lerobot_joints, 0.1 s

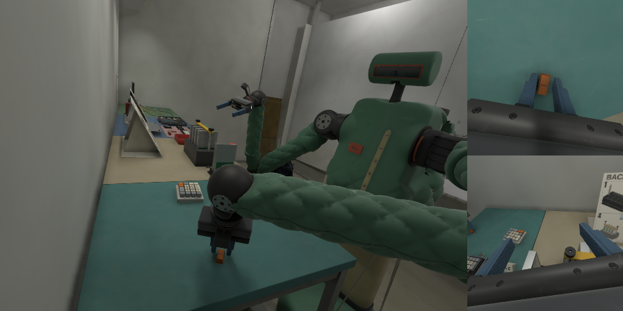R joints 13 40 33 144 -124 91 6, 564 -468 295, 93 13 -35, 18 -98 12, 110. L joints 85 33 -90 86 -74 81 -76, 840 76 25, -21 -29 -93, -81 59 0, 26. Torso joints 598. Base. Camera 1094 442 391, -54 -80 -28, -84 51 15
{"right_j1.pos": 13.3, "right_j2.pos": 39.8, "right_j3.pos": 33.1, "right_j4.pos": 144.4, "right_j5.pos": -124.1, "right_j6.pos": 90.8, "right_j7.pos": 6.2, "right_grip.pos": 100, "left_j1.pos": 85.1, "left_j2.pos": 33.4, "left_j3.pos": -90.2, "left_j4.pos": 85.5, "left_j5.pos": -74.0, "left_j6.pos": 80.8, "left_j7.pos": -76.1, "left_grip.pos": 24, "t1.pos": 598.2, "forward.pos": 0.0, "left.pos": 0.0, "turn_left.pos": 0.0}

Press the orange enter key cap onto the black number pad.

{"right_j1.pos": 13.3, "right_j2.pos": 39.8, "right_j3.pos": 33.1, "right_j4.pos": 144.4, "right_j5.pos": -124.1, "right_j6.pos": 90.8, "right_j7.pos": 6.2, "right_grip.pos": 100, "left_j1.pos": 84.9, "left_j2.pos": 33.3, "left_j3.pos": -90.2, "left_j4.pos": 85.4, "left_j5.pos": -74.0, "left_j6.pos": 80.9, "left_j7.pos": -76.6, "left_grip.pos": 10, "t1.pos": 598.2, "forward.pos": 0.0, "left.pos": 0.0, "turn_left.pos": 0.0}
